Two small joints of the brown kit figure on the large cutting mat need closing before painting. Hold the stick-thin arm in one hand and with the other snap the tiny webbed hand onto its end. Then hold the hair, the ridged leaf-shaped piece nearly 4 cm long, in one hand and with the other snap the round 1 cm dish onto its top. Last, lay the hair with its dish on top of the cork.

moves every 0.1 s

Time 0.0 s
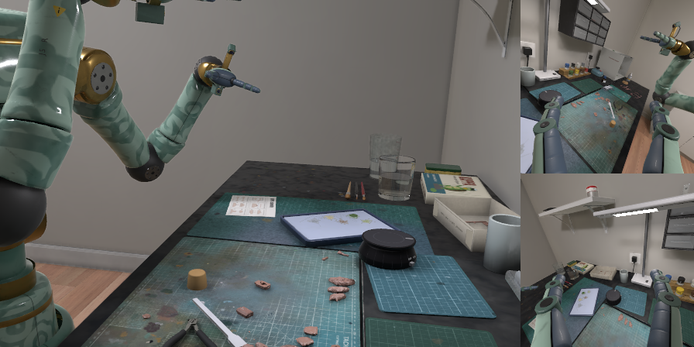C514 R488484407591507540539507408083t500451596i500549597e434538370 L488514483534507406411471466083t500550596i500451597e436562521

R498499500 L499499500
hold
L498499499
R499499499
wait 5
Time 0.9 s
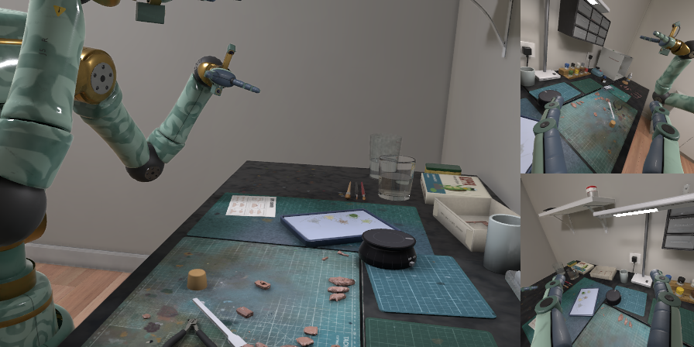C514 R488484407591507540539507408083t500451596i500549597e434538370 L487514482534507406411471466083t500550596i500451597e436562521

R498501499t500501500i500499500 L499500499501500500500t500499500i500501500
R499506498498498503500t500505500i500495500 L502503496506503500500t500491499i500511497
R501514497496495507500 L506508491513506501500t500488496i500512496
R504529494494492511500t500505500i500496500 L513515484521508501500t500489494i500512493
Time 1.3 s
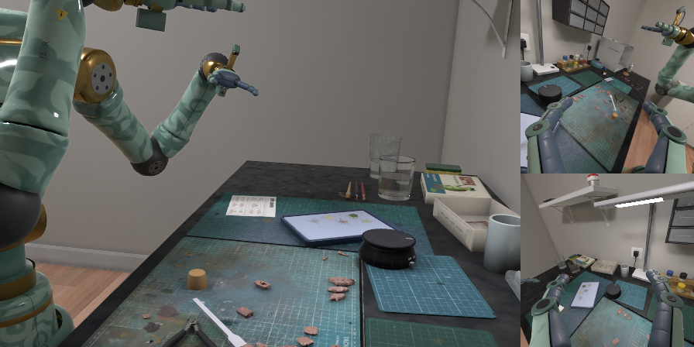C514 R489489407589515544543506410078t500455597i500544597e433539368 L490517480528520406409475467067t500540595i500462595e438559524

R507543492492490515500t500504500i500496500 L519523476527510500500t500491492i500512490
R508549491490489516500t500504500i500496500 L522526473529512498500t500487491i500511491
R508550491489489515500i500496500 L522527473529512496500t500489493i500510494
R507547491489489514500t500503500i500496500 L521525474528511494500t500492496i500510497
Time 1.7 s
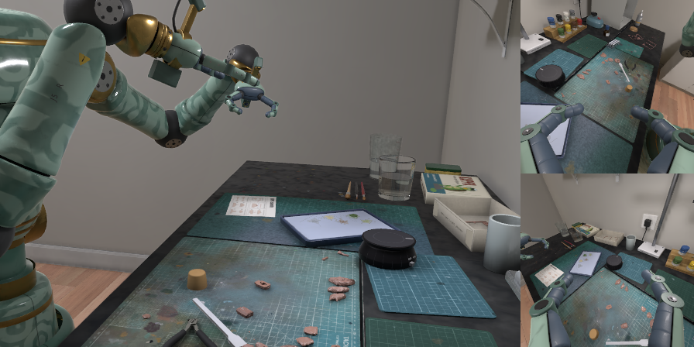C514 R492510403575541552556504417069t500460597i500540597e428543365 L499529469515557419403490476040t500526585i500475585e448544531

R506544492489490513500i500496500 L519524475526510493500t500492498i500510499e530456503
R506544492489490512500t500503500i500496500 L519525477525509492500t500489500i500510500e532475488
R507545492488490512500t500497500i500496500 L519526477525510490500t500489499i500501499e534495474
R507543492488490511500i500496500 L520526475525511488500t500493500i500505500e534507464
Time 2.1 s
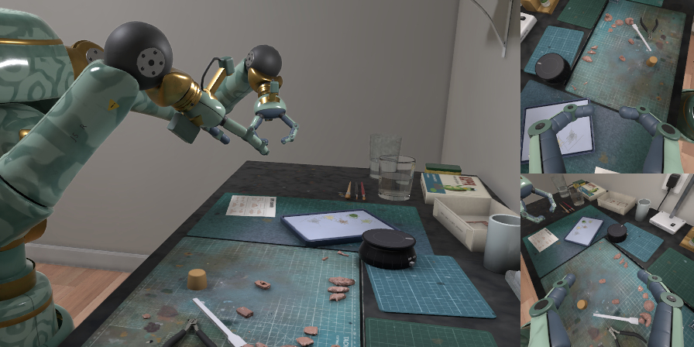C514 R496530400557562553567502426064t500460597i500535597e426545363 L509540460514581443401510490021t500515584i500483584e462533527

R506539493489491510500i500496500 L521526473525511486500t500505500i500504499
R505531495491493507500i500496500 L521526471524511483500t500504499i500509497
R503521497493495505500i500496500 L521526471523512481500t500499500i500503500
R501511498496497503500i500496500 L520524474521511481500t500495500
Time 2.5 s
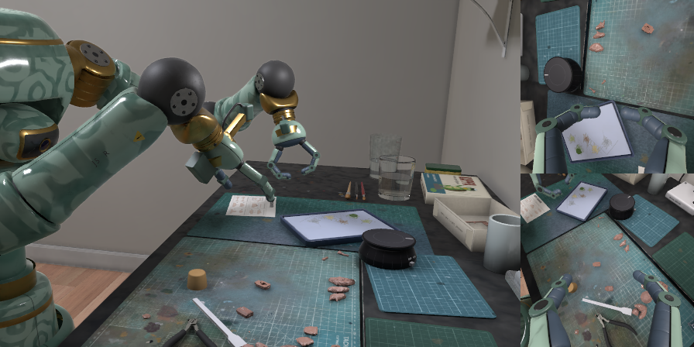C514 R498542398545574550574500433062t500458597i500531597e426544364 L519552448528591471407533514016t500516584i500489583e473537511

R499504499i500496500 L519522477518509482500t500497499i500502500
Ri500495500 L514517482513507485500t500498500i500499501
L509511488508505489500t500498499i500504499
Ri500495500 L504506494505503494500t500499501i500498501
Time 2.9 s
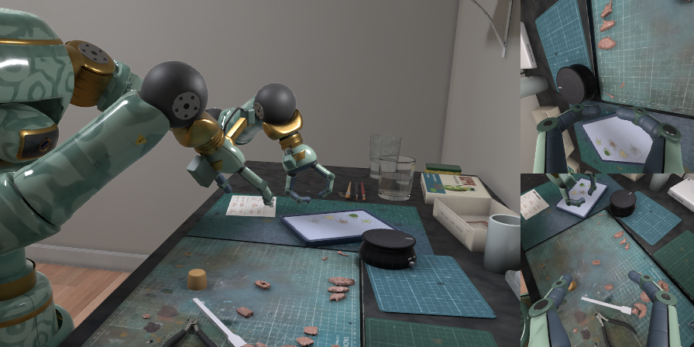C514 R498543398544574550574500433057t500458597i500526597e426544364 L525559442543589483416546530012t500513583i500490584e476539502

Ri500495500
Ri500495500 L499499499500500499500
Ri500495500 L499499500
Ri500495500
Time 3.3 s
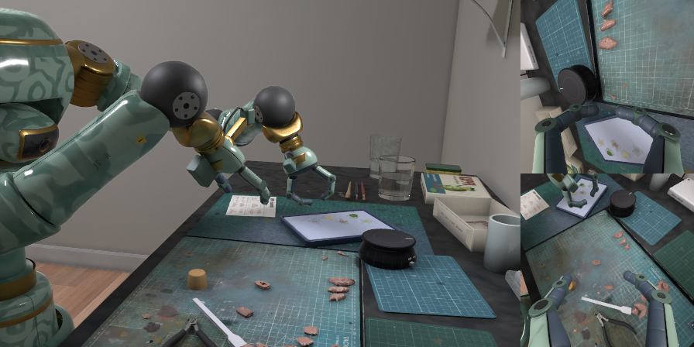C514 R498543398545574550574500433052t500458597i500521597e426544364 L525559442544588484417547530014t500513584i500488585e476539501

Ri500494500
Ri500494500
R498498500i500494500 L498498500
Ri500494500
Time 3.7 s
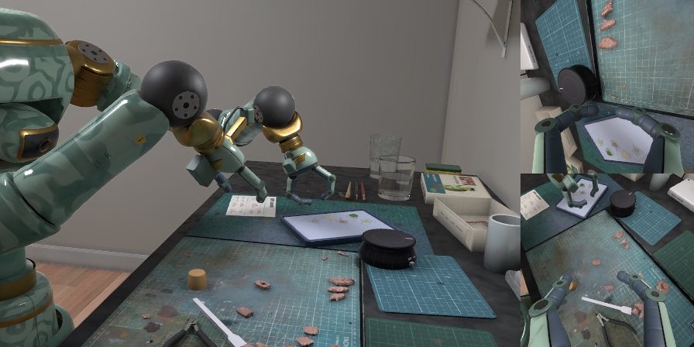C514 R498543398545574550574500433045t500458597i500514597e426544364 L525559442544588484417547530014t500513584i500488585e476539501

Ri500494500
Ri500494500
Ri500494500
Ri500494500
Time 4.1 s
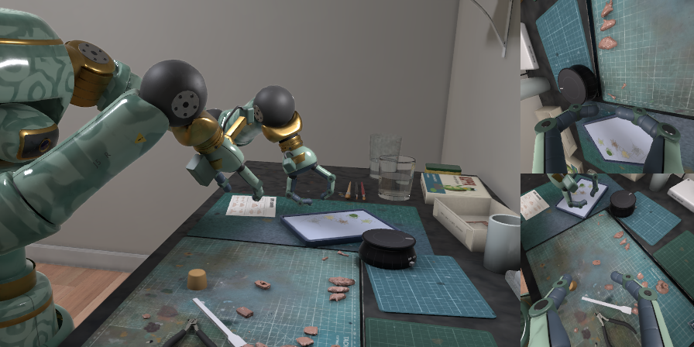C514 R498543398545574550574500433039t500458597i500508597e426544364 L525559442544588484417547530014t500513584i500488585e476539501

Ri500494500
Rt500507500i500496498
Rt500515500i500491495
R499503500t500511500i500497500e502504502 L499502500e500507496
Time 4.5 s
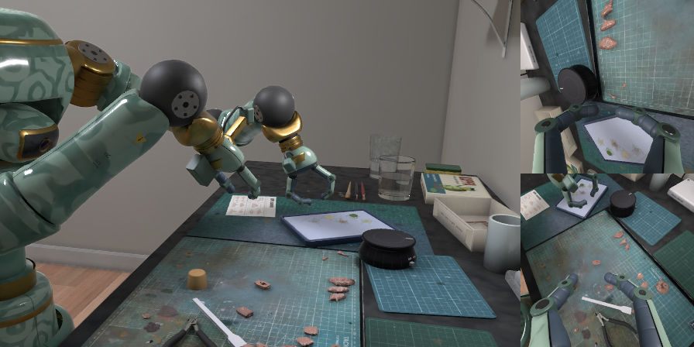C514 R498543398545574550574500433022t500467597i500500595e426544364 L525559442544588484417547530014t500513584i500488585e476539501

R499510500t500508499e503513503 L499510500e499520493
R499517500t500505499e504521503 L499517500e498531491
R499518500t500505500e504523503 L499518500e498534490
R498512500t500505500e504519503 L498513500e498529490
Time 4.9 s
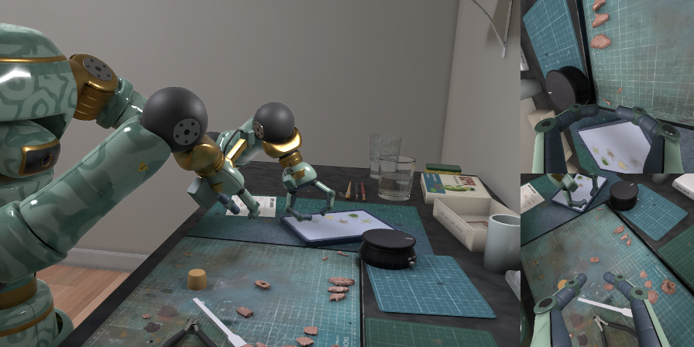C514 R498550398544574550574500433016t500474596i500501597e427552365 L525566442544588484417547530014t500513584i500488585e475550499

Rt500505500e503510503 Le498518491
Rt500505500
Rt500505500 L499498500
Rt500505500 L499499500
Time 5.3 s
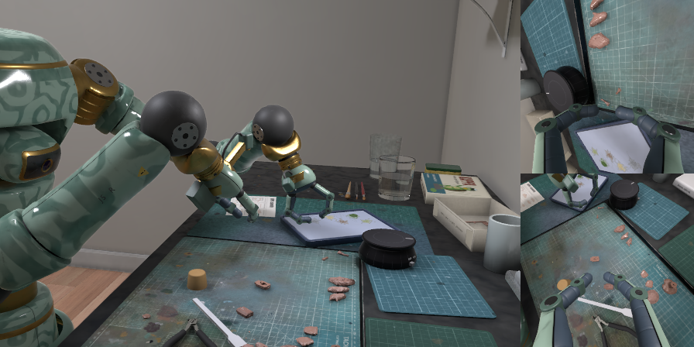C514 R497550398545574550574500433010t500480596i500501597e428555366 L525567442544588484417547530014t500513584i500488585e475555497

Rt500505500
Rt500505500
Rt500505500
Rt500505500
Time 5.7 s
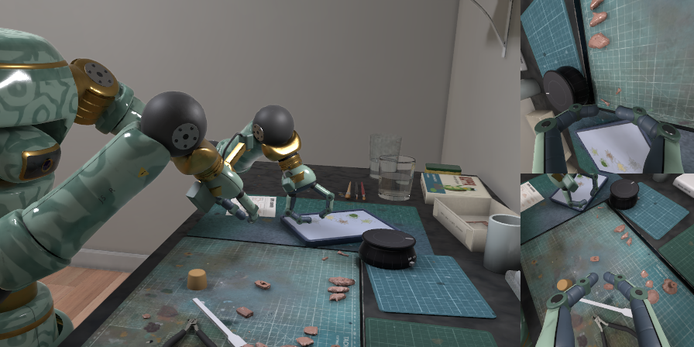C514 R497550398545574550574500433004t500486596i500501597e428555366 L525567442544588484417547530014t500513584i500488585e475555497

Rt500505500 L499499500501501501500
Rt500505500 L500498500504503502500
Rt500505500 L501499501509506504500
Rt500505500 L504507502516510507500
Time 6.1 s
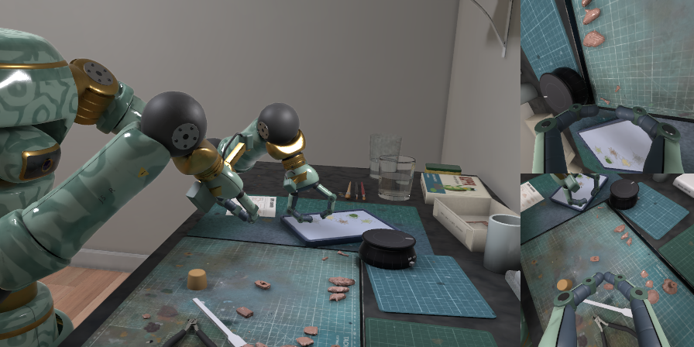C514 R497550398545574550574500433000t500492596i500501597e428555366 L526567442539591490417540540014t500513584i500488585e476553495

Rt500505500 L507517503521513508500
Rt500505500 L508522503523514507500
Rt500504498i500494497 L508523503524514505500
Rt500505498i500492496 L506521503522513503500
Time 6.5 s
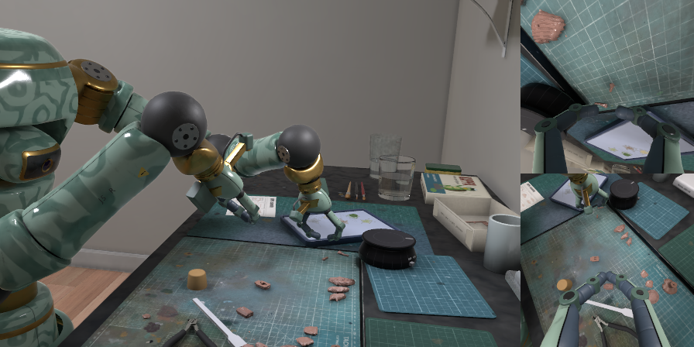C514 R498550398545574550574500433000t500495597i500503598e428555366 L529577444530594515425514565014t500513584i500488585e480550488

Rt500504498i500493496 L503518502519511502500
Rt500505498i500492496 L501513501514507501500
L500508500508504500500
L499503500504502500500
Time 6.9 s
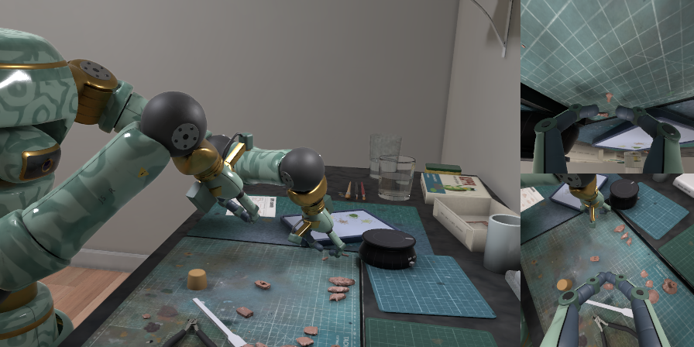C514 R497550398545574550574500433000t500495597i500502597e428555366 L530582444531591528432500573014t500513584i500488585e480550484

L499500500501501500500
Rt500504498i500493497
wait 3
Ri500494496
Rt500503498
hold
Ri500494497
hold
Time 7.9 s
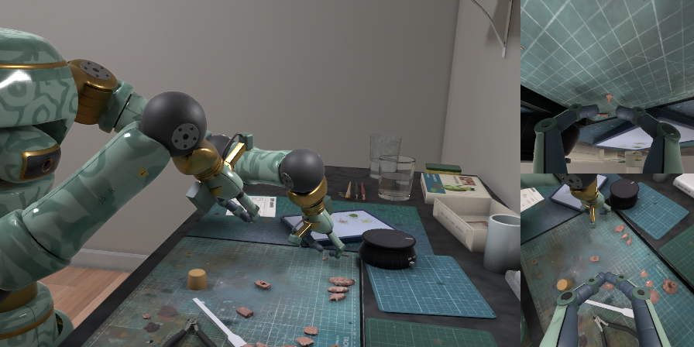C514 R497550398545574550574500433000t500494596i500502596e428555366 L530582444531591529432500574014t500513584i500488585e480550483

L498502501
L498505501
L499505501
L499504500500499500500
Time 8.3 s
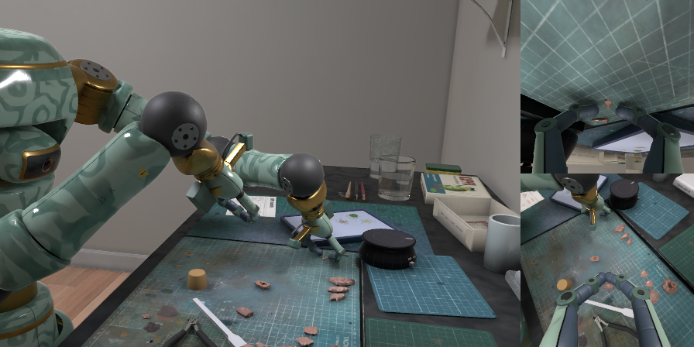C514 R497550398545574550574500433000t500494596i500502596e428555366 L530584445531591529432500573014t500513584i500488585e480550484

L498503500
L498502500
Rt500503498i500495497
Lt500496500i500505500
hold
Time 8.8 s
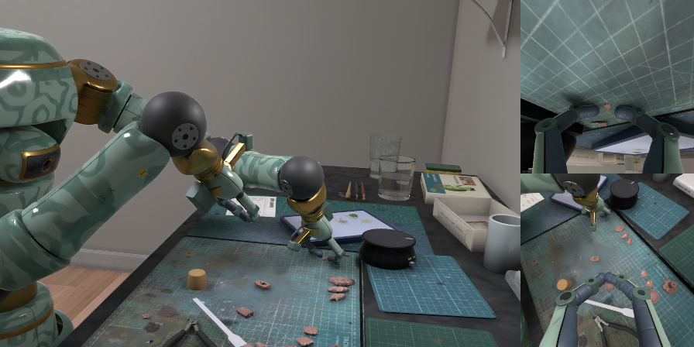C514 R497550398545574550574500433000t500494596i500502596e428555366 L530585445531591529432500573011t500511584i500489584e480551483

Lt500496501
Lt500497501i500504501
Lt500501500i500501500
Ri500495498 Lt500500499i500502499
Li500502499
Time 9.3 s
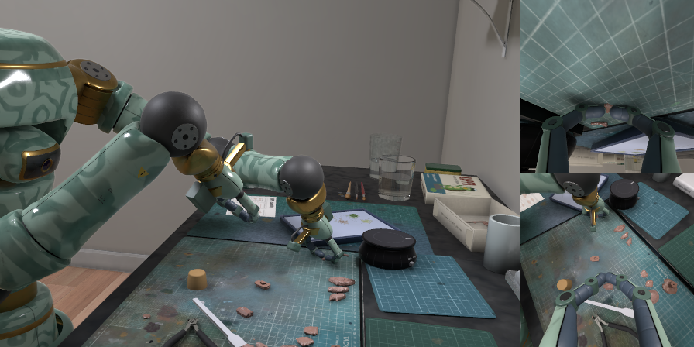C514 R497550398545574550574500433000t500494595i500502596e428555366 L530585445530591529432500573004t500508583i500493583e480551483

Lt500499500
hold
L499497500
L499496500
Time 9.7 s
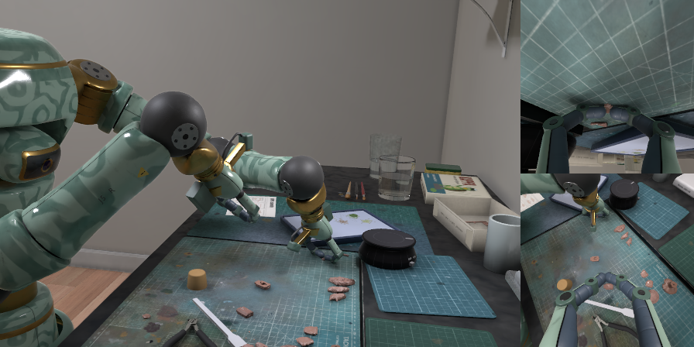C514 R497550398545574550574500433000t500494595i500502596e428555366 L530585445530591529432500573003t500508583i500494583e480551483

L496495499i500502500
L492496498
Lt500499500
Rt500502499 L497498499
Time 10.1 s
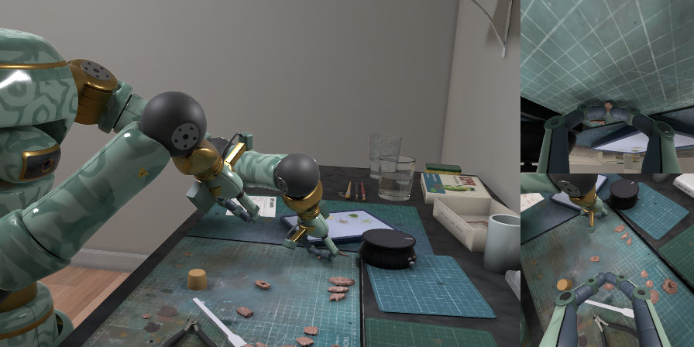C514 R497550398545574550574500433000t500494595i500502596e428555366 L528584444530591529432500573003t500508584i500494584e480551484

Li500502499
L499499500t500498499
hold
hold
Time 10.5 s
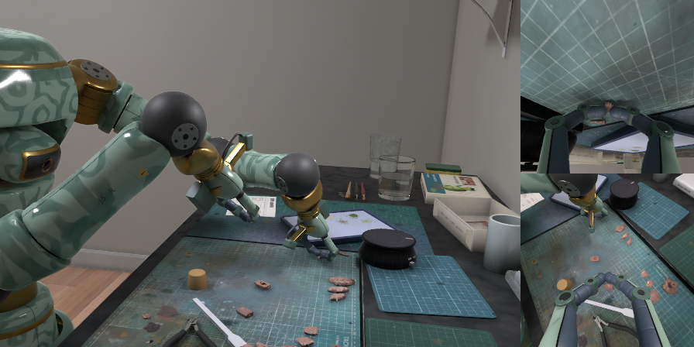C514 R497550398545574550574500433000t500494596i500502596e428555366 L528584444530591529432500573002t500507584i500494584e480551484

L495497498500495500500
L490495496500488500500
L480495492500481500500
L471496487500477500500e500500486
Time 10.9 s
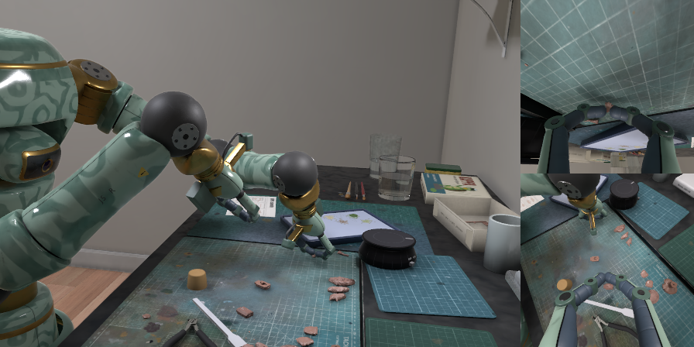C514 R497550398545574550574500433000t500494596i500502596e428555366 L524582442525591533421500561002t500507584i500494584e479552481

L463497483500475500500e508485490
L460498482500474500500e512475491
L464501486501475500500e509479490
L472502489500479500500e504488489
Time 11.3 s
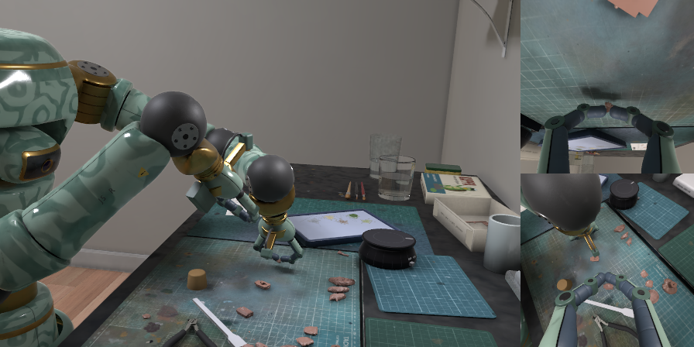C514 R497550398545574550574500433000t500494596i500502596e428555366 L509582435512591541404499529002t500507584i500494584e483544477

L482504493500485499500e501495492
L491506496500490499500e500498494
L496505499e501498496
L498502500e501497498
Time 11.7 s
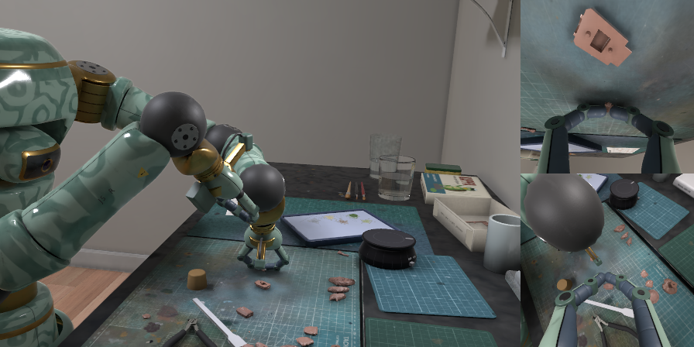C514 R497551398545574550574500433000t500494596i500502596e428555366 L504584433506591542401500513002t500507584i500494584e483543475

Lt500499500i500501500
Lt500501500i500499500
Lt500504500i500497500
Li500496500
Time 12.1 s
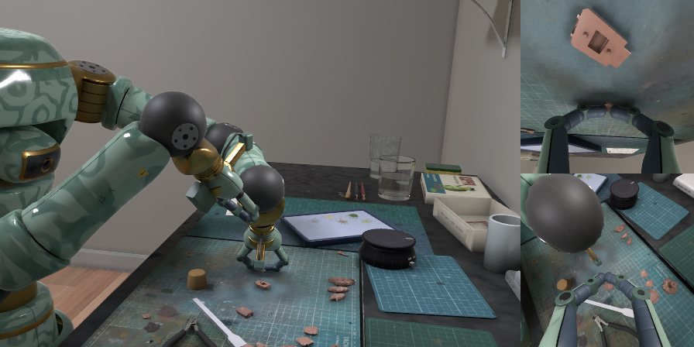C514 R497550398545574550574500433000t500494596i500502596e428555366 L504585433506591542401500514004t500508584i500494584e484542475

Li500496500
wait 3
Li500499501
hold
hold
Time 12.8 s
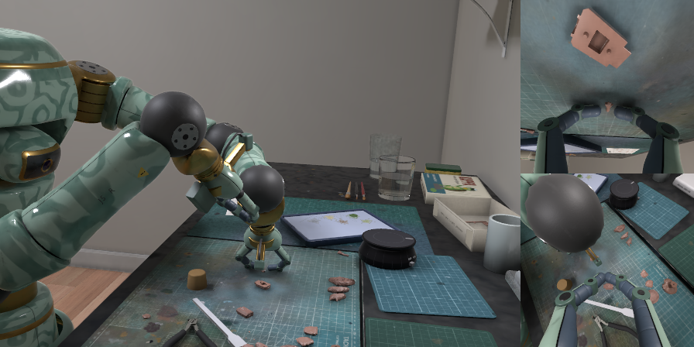C514 R497550398545574550574500433000t500494596i500502596e428555366 L504585433506591542401500514011t500511584i500489585e484542475

L499495501
L500491501499499500500t500501500i500498500e503492500
L506489503494494501500e505485506
L512489507489488501500e506482514
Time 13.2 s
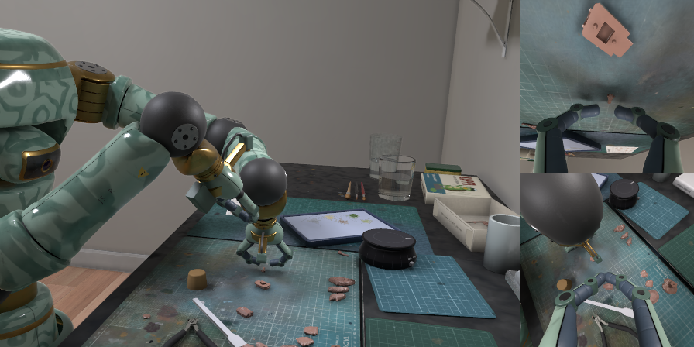C514 R497550398545574550574500433000t500494596i500502596e428555366 L504582433505591541401500512012t500512584i500489585e485539477

L519492512484482500500e504485521
L525494514480479499500
L529496515479478498500
L529498516479477496500
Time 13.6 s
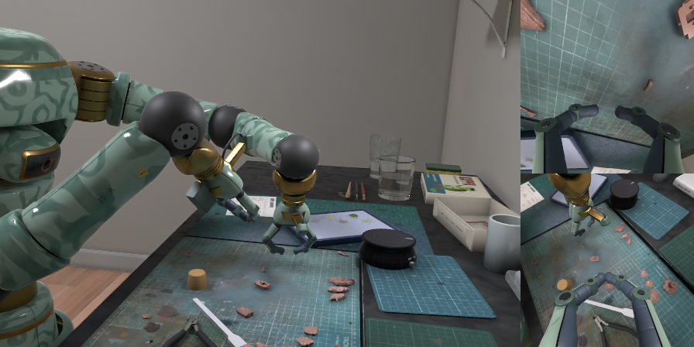C514 R497550398545574550574500433000t500494596i500502596e428555366 L515580438498599513402500481014t500512584i500487585e485535488

L529498516479477494500
L529498515480477492500
L529500515481477491500
L528501515482478489500
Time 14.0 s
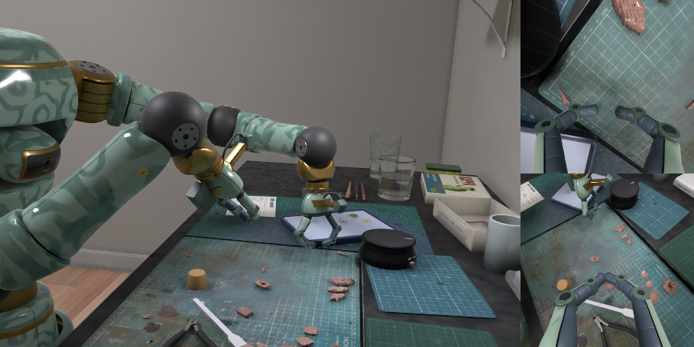C514 R497550398545574550574500433000t500494596i500502596e428555366 L528579444509598484414499449014t500512584i500487585e482537499

L525502514485480489500
L520503511488483490500
L513505507491488492500
Rt500503499 L505506503494492494500
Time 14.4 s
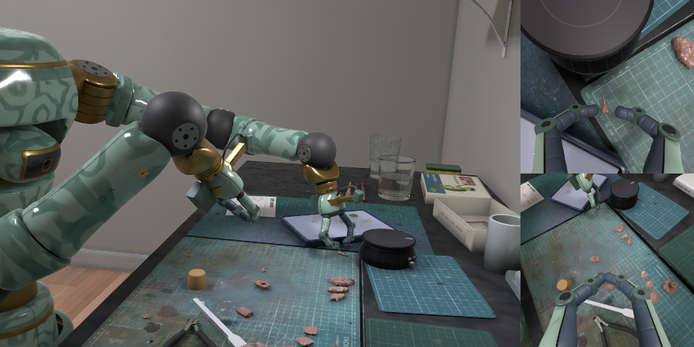C514 R498550398545574550574500433000t500494596i500502596e428555366 L537581449527592471428500430014t500512584i500487585e479539505

hold
hold
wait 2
L499499499
hold
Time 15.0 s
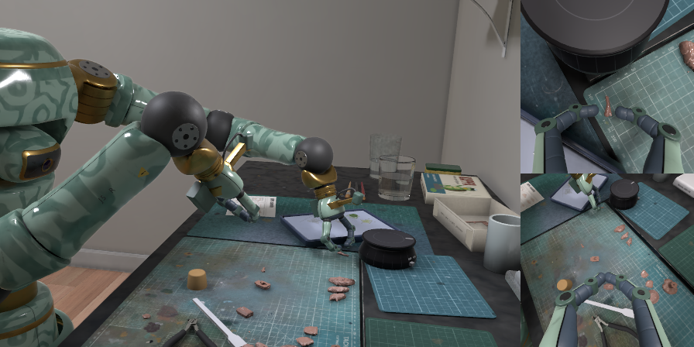C514 R498550398545574550574500433000t500494596i500502596e428555366 L538582449532590470432500427014t500512584i500487585e478540506

hold
hold
L499502500500499500500
L499504500
L499505499500499500500
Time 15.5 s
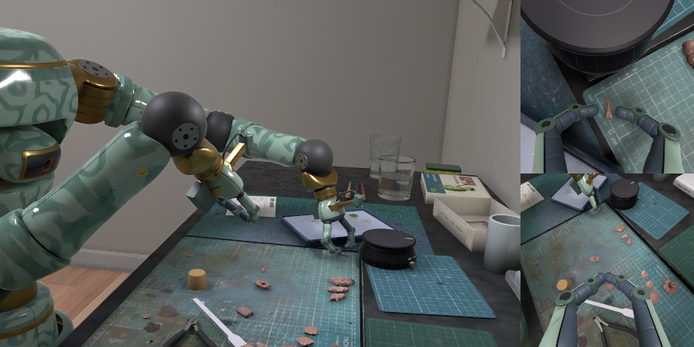C514 R498550398545574550574500433000t500494596i500502596e428555366 L538583449532590470432499426014t500512584i500487585e478541505

L499504499500499500500
L499502500
L498501500
Lt500495501i500505501
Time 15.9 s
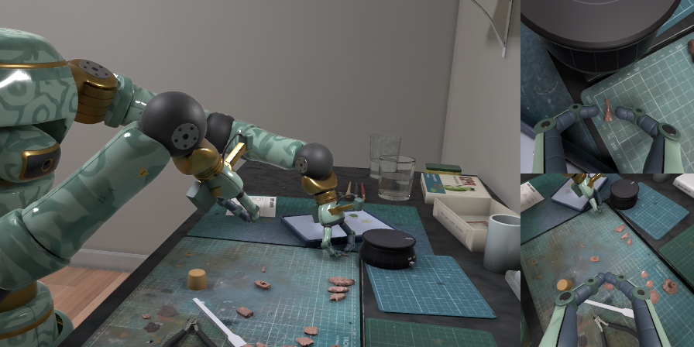C514 R497550398545574550574500433000t500494596i500502596e428555366 L539585449532590470433499426014t500512584i500488584e478541505

Li500504501
Li500504501
Lt500497500i500505500
Li500505500
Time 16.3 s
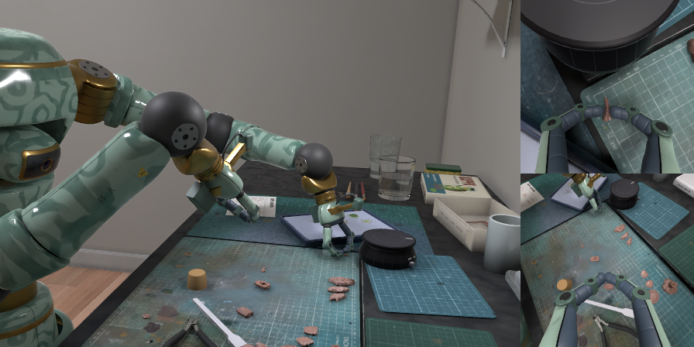C514 R497550398545574550574500433000t500494596i500502596e428555366 L538585449532590470433499426004t500507584i500492584e478541505

Lt500498500i500505500
Lt500497501i500504501
Lt500500499i500502499
L499501500t500499499i500503498
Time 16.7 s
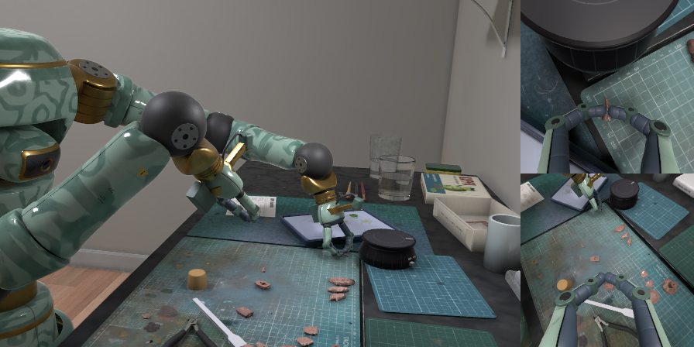C514 R497550398545574550574500433000t500494596i500502596e428555366 L538584449532590470433499426001t500506584i500494585e478541505

hold
L499500500t500498499i500504498
L499498500i500504499
L498496500
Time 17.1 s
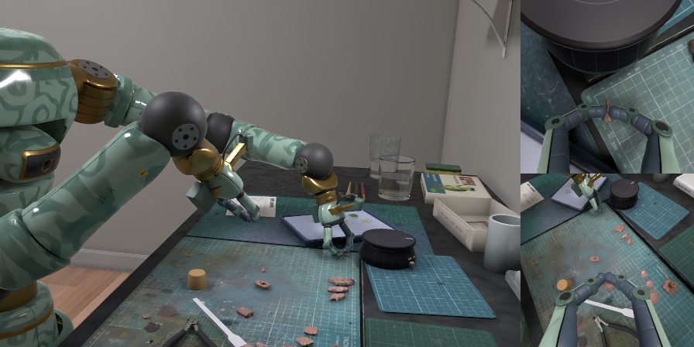C514 R498550398545574550574500433000t500494596i500502596e428555366 L539585449532590470433499426001t500506584i500495584e478541505

L495495498
L492496497500499499500
hold
L497498499500500500500
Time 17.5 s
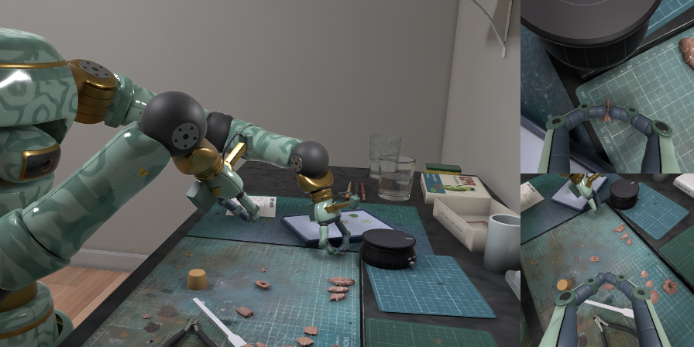C514 R497550398545574550574500433000t500494596i500502596e428555366 L537583448533590470433500425001t500506584i500495585e478541506

hold
hold
hold
Ri500496498
hold
L498499499
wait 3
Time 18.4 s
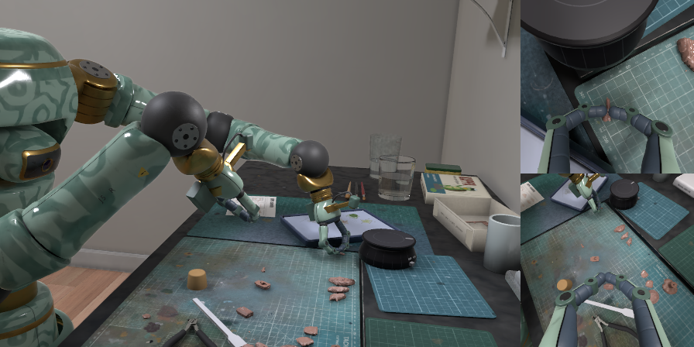C514 R498550398545574550574500433000t500494596i500502596e428555366 L537583448533590470433500425001t500506584i500495585e478541506

L496497499500505500500
R499500501 L492496498500511500500
R500505504500497499500 L485496496500518500500
R501512509501493499500 L478497494500523500500
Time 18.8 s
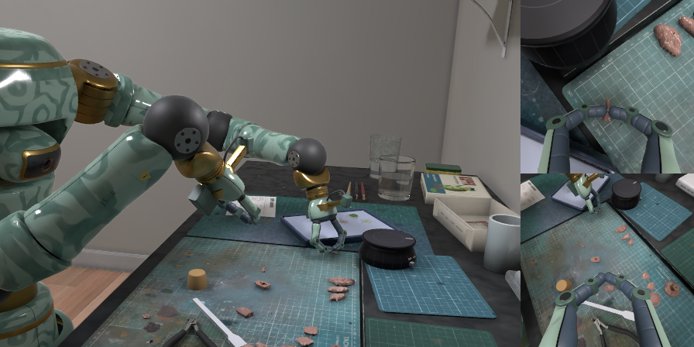C514 R498552399544574551576500435000t500494596i500502596e428555366 L532582446526590465420500440001t500506584i500495585e478541507

R502523518501488499500 L472497493500525500500
R504533527501485499500 L468497491500525500500
R505538531502484499500 L466498491500525500500
R505538532502484499500 L466499491500525500500
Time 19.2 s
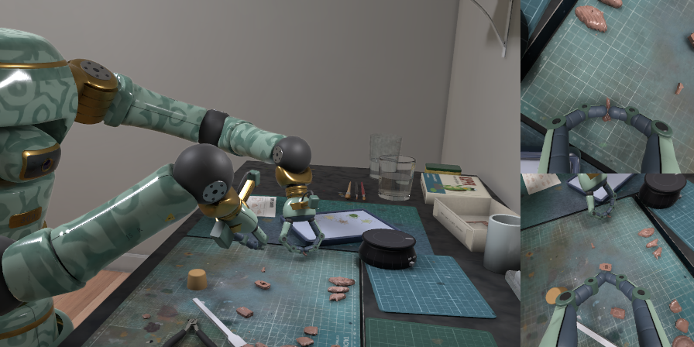C514 R500566411532572561588500453000t500494596i500502596e429559372 L519582443511590458404500473001t500506584i500495585e476540511

R504535531502484498500 L466499491500525500500
R504530529502484498500 L467500490500525500500
R504522525502486499500 L473502490500523500500
R504515521501488500500 L480503491500520500500
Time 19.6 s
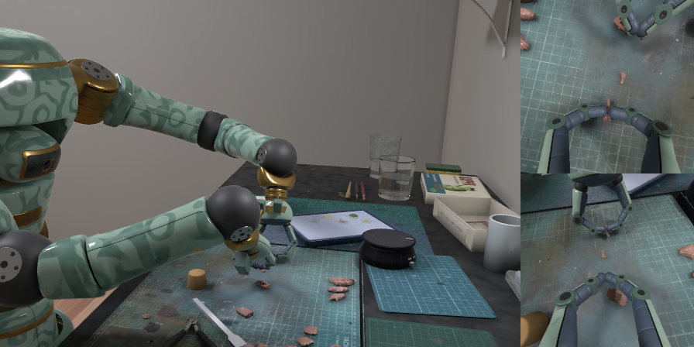C514 R502578423519570569597500474000t500494596i500502596e432561381 L507583438496590456400500508001t500506584i500495585e475541511

R502509515501491500500 L487504493500514500500
R501504509501494499500 L493504495500508500500
R500501504 L497502497500504500500
hold
